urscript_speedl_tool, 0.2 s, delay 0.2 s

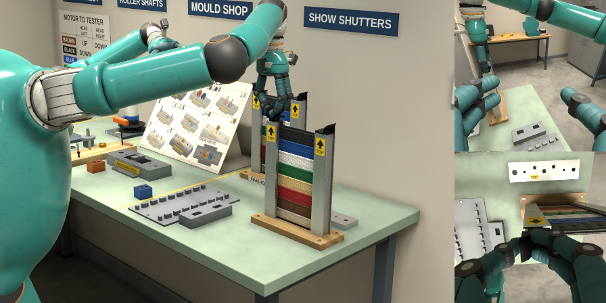R 111 366 1533, 3 100 -1, 69 -3 -73, 7, tips 0 -16 146, 12 8 144, -12 8 144. L -132 277 1698, 39 20 -90, -92 6 -39, 70, tips 0 44 146, 12 -43 147, -12 -43 147. Base. Camera 652, 0 29 96, 100 0 0

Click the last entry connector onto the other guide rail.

speedl(in_tool([0.002, -0.005, -0.009, 0.00, 0.00, 0.00]), a=5) # right
rq_move(255) # right
set_thumb([0.000, -0.006, 0.001]) # right
set_index([0.000, 0.000, 0.000]) # right
set_middle([0.000, 0.005, 0.004]) # right
speedl(in_tool([0.000, 0.000, 0.000, 0.00, 0.00, 0.00]), a=5) # left
rq_move(113) # left
set_thumb([0.000, 0.000, 0.000]) # left
set_index([0.000, 0.000, 0.000]) # left
set_middle([0.000, 0.000, 0.000]) # left
set_base([0.000, 0.000, 0.00])
